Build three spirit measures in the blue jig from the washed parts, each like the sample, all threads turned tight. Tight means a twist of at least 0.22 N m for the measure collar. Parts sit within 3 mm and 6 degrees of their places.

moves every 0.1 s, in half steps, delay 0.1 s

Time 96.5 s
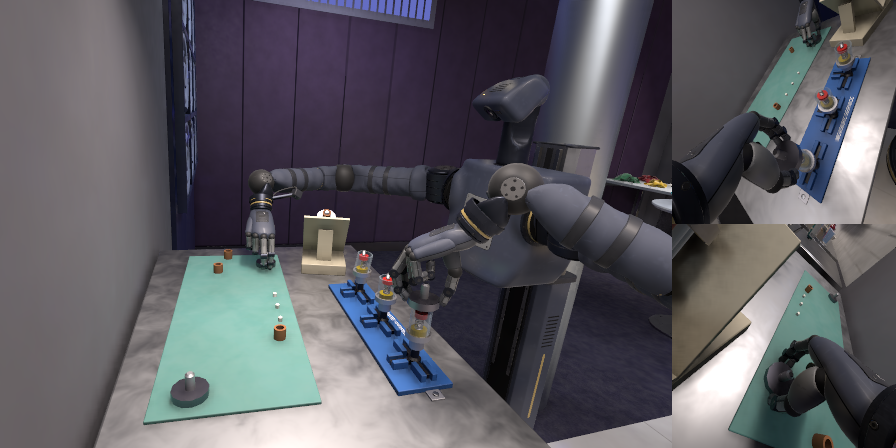C516 R462603500500600500521500402050t515514625i524579626m506578625r490540566l479539560e512554575 L544573398500600500594500465043t515483624i524426625m506424625r490457556l478458551e630551349

Ri500495500m500501500
Ri500495500
R500498500i500494500
R500482500t500503500i500498500m500498500
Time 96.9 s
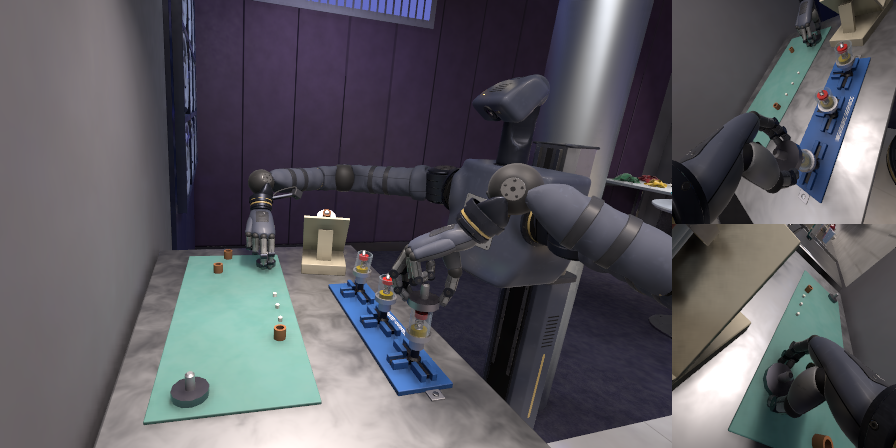C516 R462603500500600500521500402050t515512625i524575626m506579625r490540566l479539560e512554575 L544573398500600500594500465043t515483624i524426625m506424625r490457556l478458551e630551349

R500460500t500510499i499497499m500495499r500500498l500501499
R503432498t501517498i499495499m500492499r500500497l501500497e497470499
R509412495500498500500t501516497i499492498l501500497e497462499
R515400491500496500500t501516498i499488498m500493499r500500497l501500497e496460493
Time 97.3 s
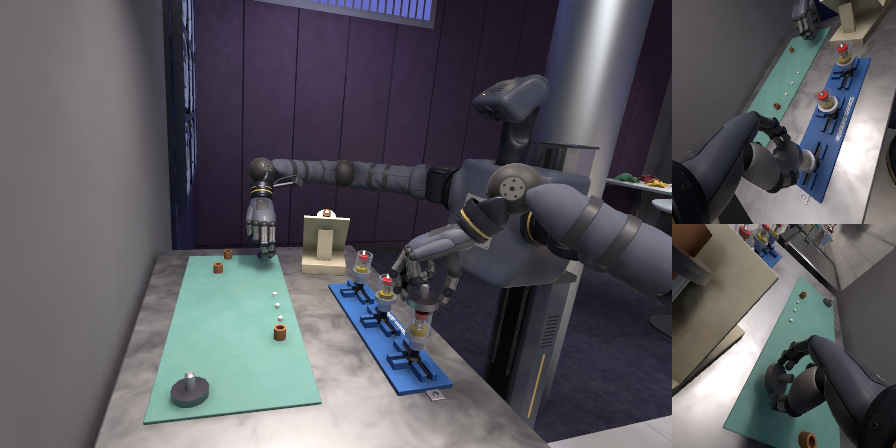C516 R462589500500600500521500402044t515516624i524576626m506575625r490540564l479539557e512548575 L544573398500600500594500465043t515483624i524426625m506424625r490457556l478458551e630551349

R522396486499494498500i499487498m500492498r500500497l501500497e496458490
R532398480499492498500t502515498e499458491
R545406474500490500500i499489498r500500497l500500498e498462489
R559416466500488500500e497468488
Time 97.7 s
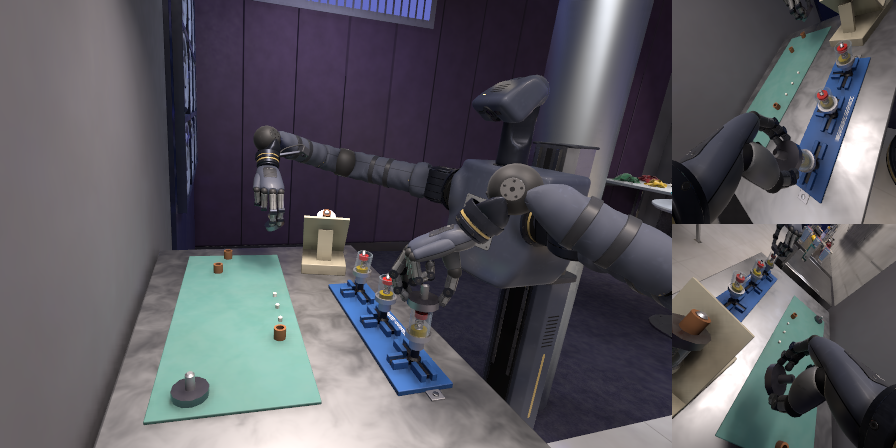C516 R470567495500600500527500404044t515515624i524574626m506573625r490540560l479539554e511539573 L544573398500600500594500465043t515483624i524426625m506424625r490457556l478458551e630551349

R571430459500484500500t502517497m500494498r500501497l500501498e499468487
R578446452500482500500
R585464448502482499500t502515498i498488498r500501498
R591480446499480498500t503514498l500501499
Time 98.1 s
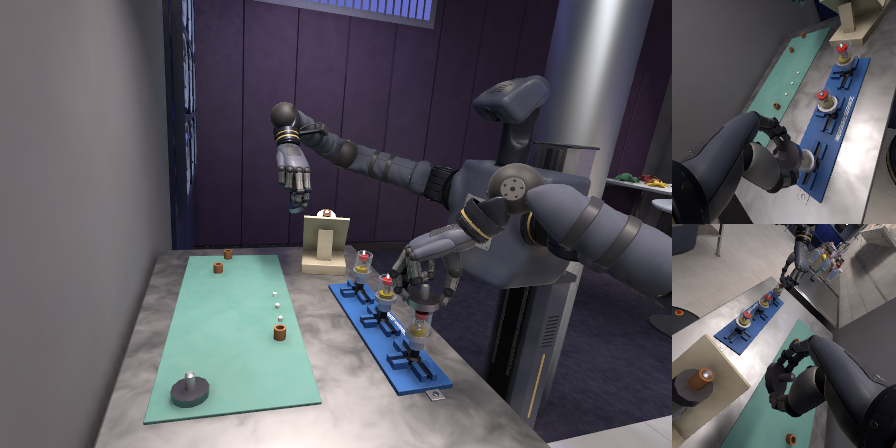C516 R487555485500600501540501408040t514517624i525576626m506568623r490541558l479540552e511534569 L544573398500600500594500465043t515483624i524426625m506424625r490457556l478458551e630551349

R593496445499480498500
R591512446500480500500t503513498i498486497r499501499e490494473 Lt502484498m500511497
R590524447500480500500e490498473
R588536448499480498500r500501499l500501499e488508470
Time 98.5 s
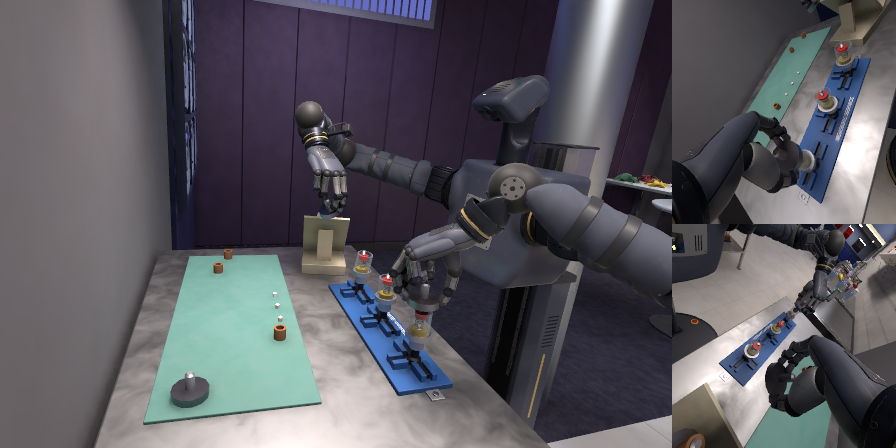C516 R505556474499600501552501415040t515517624i524576626m506568623r490542557l479541551e509533565 L544573398500600500594500465043t515483624i524426625m506424625r490457556l478458551e630551349

R581546452499482498500e487514468
R565552460499486498500e488518470
R549556470499490498500e491520477
R530546484500494500500
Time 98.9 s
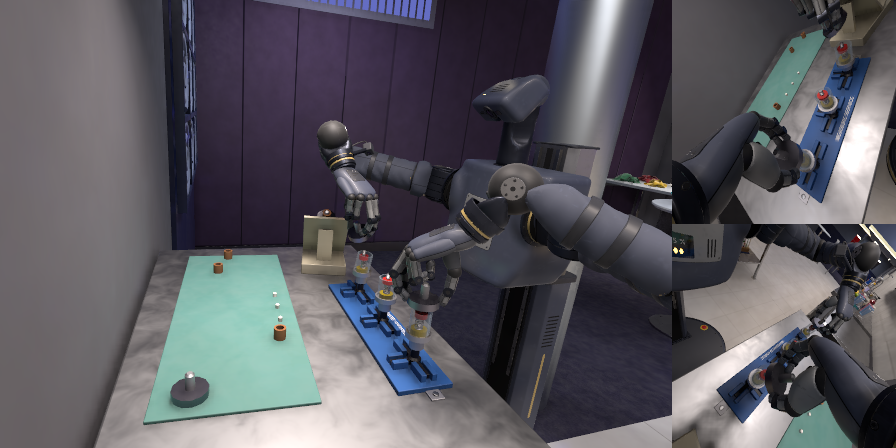C516 R522568463500600501563500422040t515517624i524576626m506568623r490542556l478542551e506537557 L544573398500600500594500465043t516483624i524426625m506424625r490457556l478458551e630551349

R513530494 Lt499484497i499504499
R503516498
hold
R499500503499498498500
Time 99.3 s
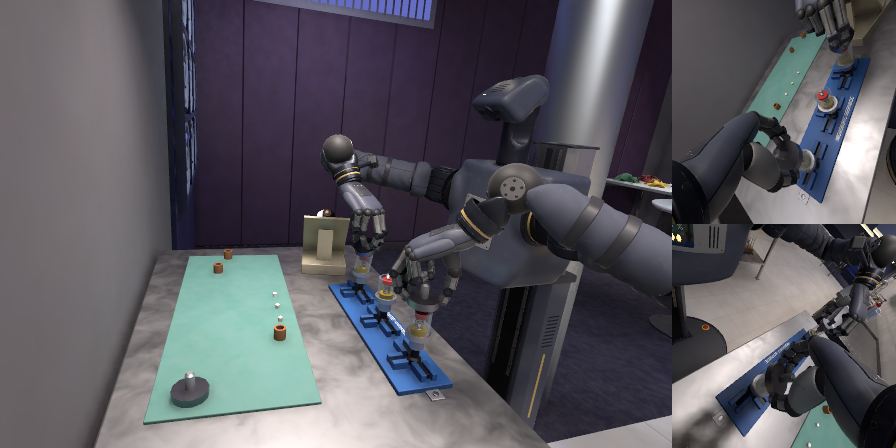C516 R524572462500600501564501423040t515517624i524576626m506568623r490542556l478542551e506538556 L544573398500600500594500465043t515483624i524425625m506424625r490457556l478458551e630551349

hold
R500500500500500500500
hold
hold
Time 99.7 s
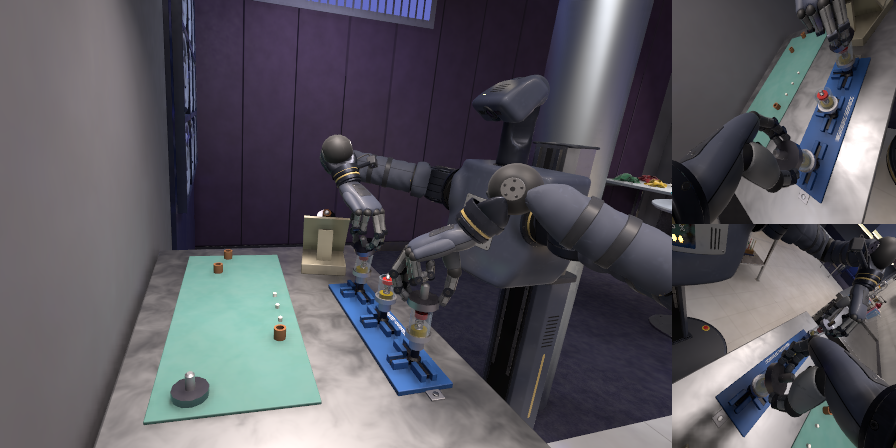C516 R524572463500600500564500423040t515517624i524576626m506568623r490542556l478542551e506539556 L544573398500600500594500465043t515483624i524425625m506424625r490457556l478458551e630551349

L500504504
L500510507
L500512504
L501512502
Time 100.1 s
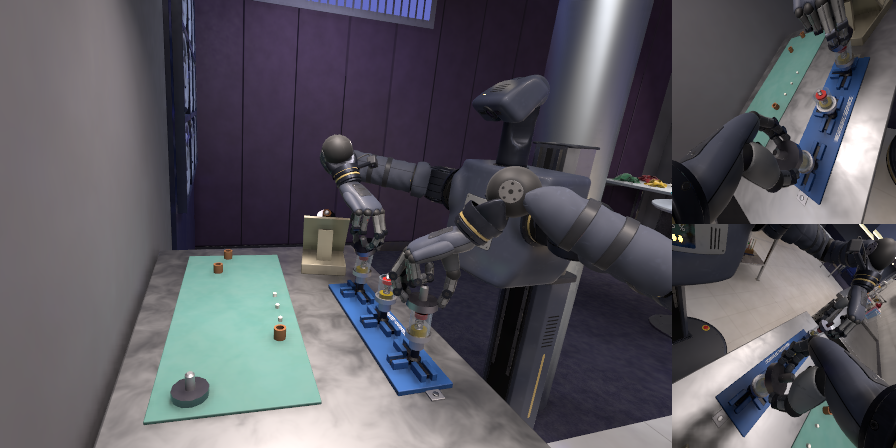C516 R524572463500600500564500423040t515517624i524576626m506568623r490542556l478542551e506539556 L544575399500600500594500465043t515483624i524425625m506424625r490457556l478458551e630551349

hold
hold
hold
R498508501
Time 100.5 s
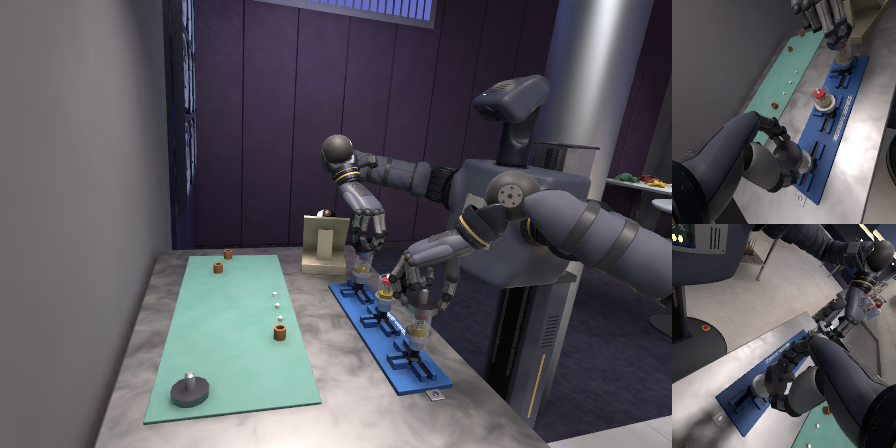C516 R524572463500600500564500423040t515517624i524576626m506568623r490542556l478542551e506539556 L544575399500600500594500465043t515483624i524425625m506424625r490457556l478458551e631551349

R497514499
R497518499
R498520501
R499512503
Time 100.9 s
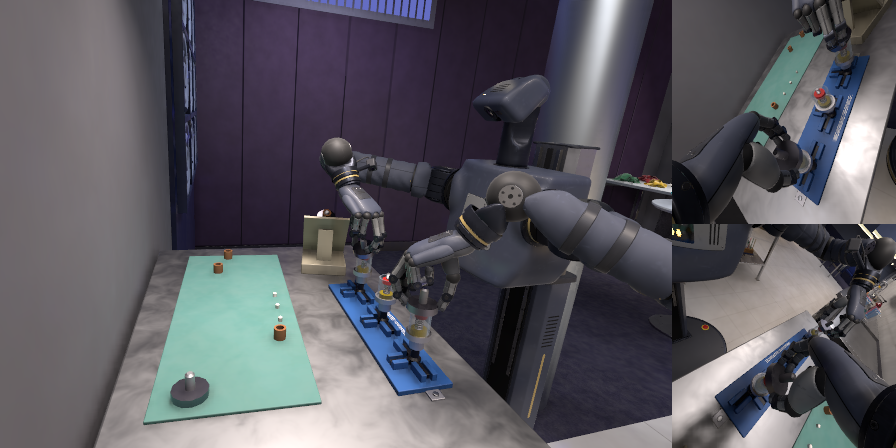C516 R524574462500600500564500423040t515516624i524575625m506567622r490542556l478542551e506540556 L544575399500600500594500465043t515483624i524425625m506424625r490457556l478458551e631551349

R501512502
hold
hold
R499504503
R501496502
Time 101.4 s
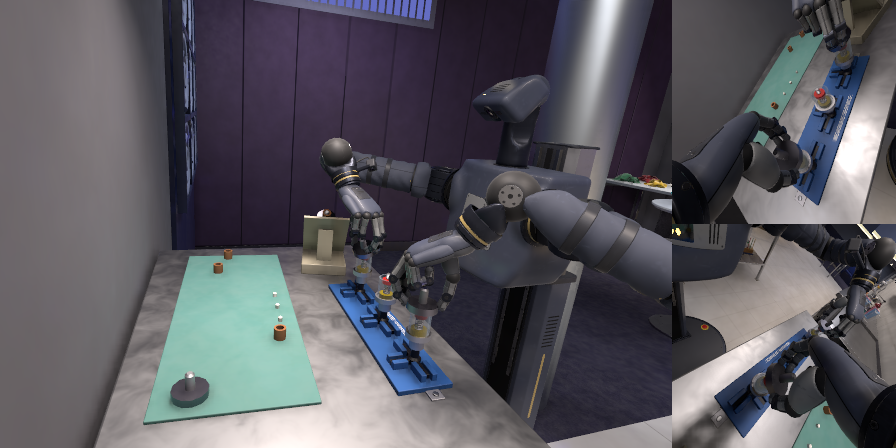C516 R524574462500600500564500423040t515516624i524575625m506567622r490542556l478542551e506540556 L544575399500600500594500465043t515483624i524425625m506424625r490457556l478458551e631551349

R500492500
R500490500
hold
R500496500
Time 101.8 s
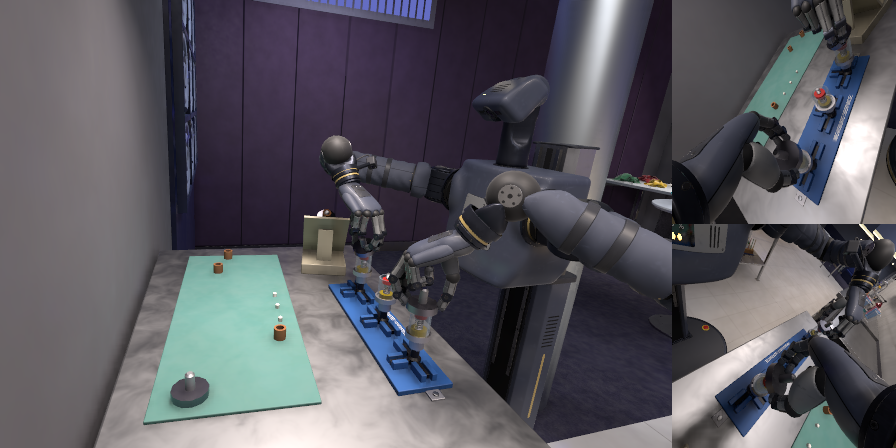C516 R524573462500600500564500423040t515516624i524575625m506567623r490542556l478542551e506539556 L544575399500600500594500465043t515483624i524425625m506424625r490457556l478458551e631551349

hold
hold
L500500500
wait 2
R503506501
R503514501
R500514500
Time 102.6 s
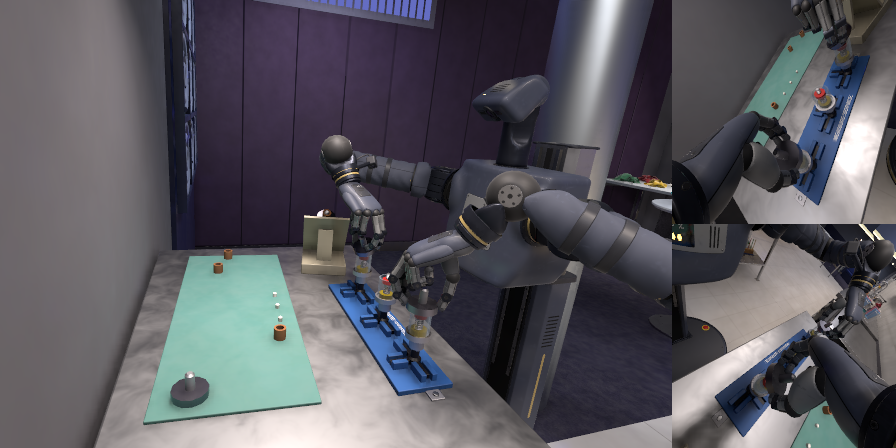C516 R524573462500600500564500423040t515516624i524575625m506567623r490542556l478542551e506540556 L544575399500600500594500465043t515483624i524425625m506424625r490457556l478458551e631551349

R500512500 Lt499485497i500504500m500511496
R501512502
hold
R500510500t501517498i499490499m500502503r499501500
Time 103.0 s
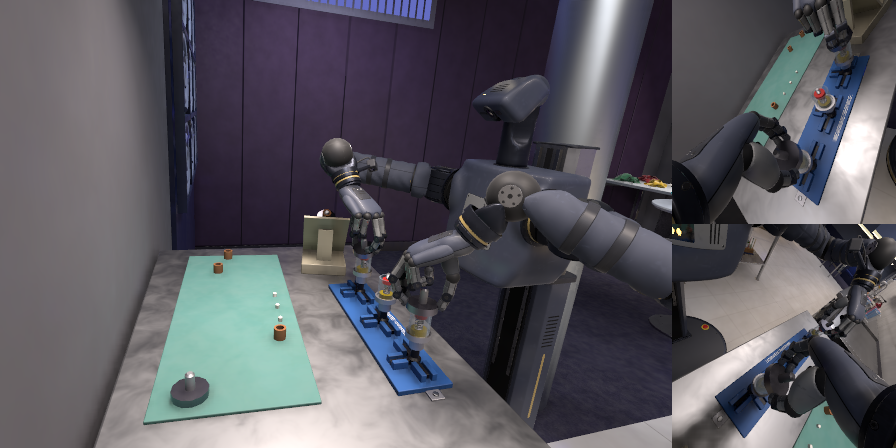C516 R524574462500600499564500423039t516515624i524574625m506566621r490542556l478542551e506540557 L544575399500600500594500465043t515483624i524426625m506424625r490457556l478458551e631551349

hold
R500510500
R500504500
R499498498
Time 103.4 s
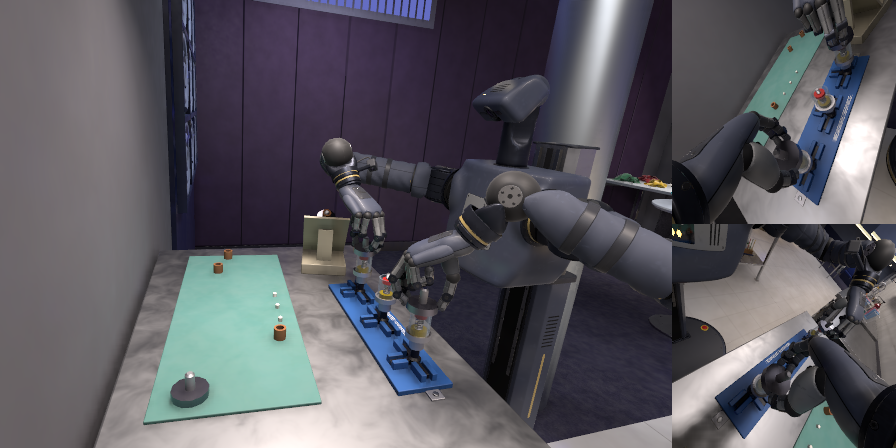C516 R524574462500600499564499423039t515516625i524575626m506566622r489543556l478542551e506540557 L544576399500600500594500465043t515483624i524426625m506424625r490457556l478458551e631551349

R499494498
R500496500t501517497i499489498m500497500
R500496500i499487497m500495499
hold
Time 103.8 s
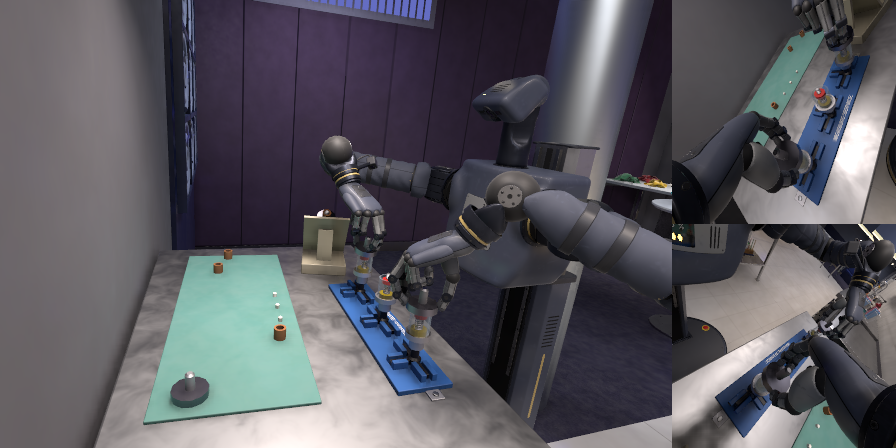C516 R524573462500600500564500423034t514521624i524573626m506566623r489543556l478542551e506540556 L544575399500600500594500465043t515483624i524426625m506424625r490457556l478458551e631551349

Rt502515497i498485497m500498500
hold
hold
hold
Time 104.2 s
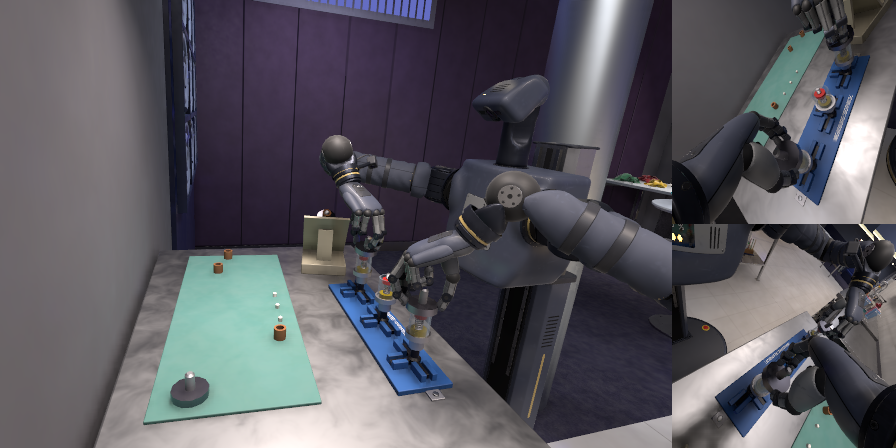C516 R524573462500600500564500423033t514521624i525573626m506564623r489543556l478542551e506540556 L544575399500600500594500465043t515483624i524426625m506424625r490457556l478458551e631551349

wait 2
R498500501
hold
R498498504
R498498504497500499500
R499500503493500497500
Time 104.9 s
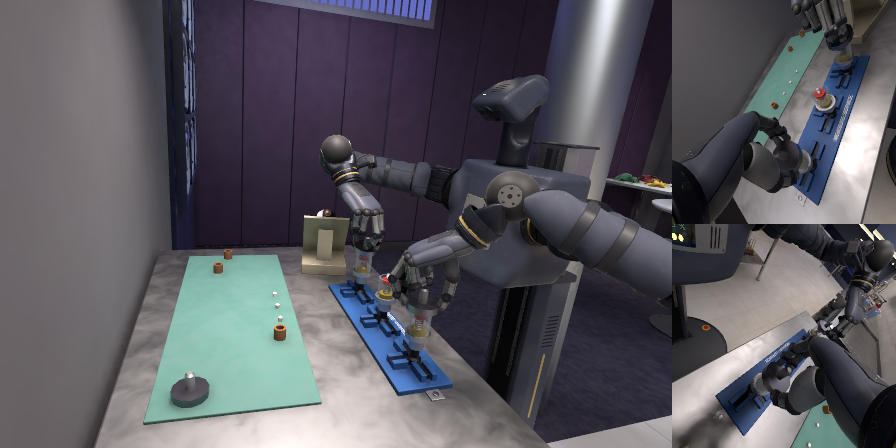C516 R523572463500600500564500423033t514521624i525573626m506564623r489543556l478542551e506540556 L544575399500600500594500465043t515483624i524426625m506424625r490457556l478458551e631551349

R499500503490500495500e503510517
R498500504487500494500t504515497i498484496m500499500
R499502506484500493500
R499502506483500492500
